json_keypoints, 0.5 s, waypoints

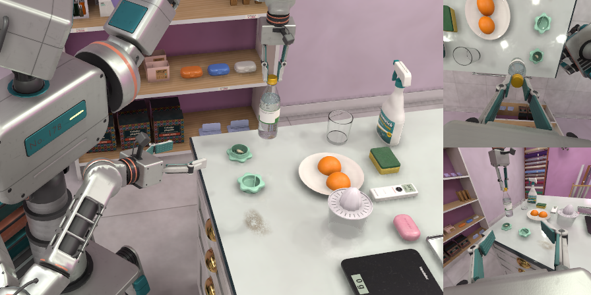R 424 155 233, 21 94 -27, 98 -18 12, 115. L 444 580 262, 0 0 -100, -79 -61 0, 30. Camera 1121 -798 1216, -41 66 -63, 84 54 2
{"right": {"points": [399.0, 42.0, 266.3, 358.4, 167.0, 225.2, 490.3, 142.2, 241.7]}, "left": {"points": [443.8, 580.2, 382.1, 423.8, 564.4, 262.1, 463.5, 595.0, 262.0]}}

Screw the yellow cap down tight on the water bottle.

{"right": {"points": [400.0, 40.2, 267.1, 359.4, 165.3, 226.1, 491.3, 140.4, 242.6]}, "left": {"points": [447.0, 606.8, 344.6, 434.9, 595.3, 224.5, 458.9, 620.1, 224.6]}}
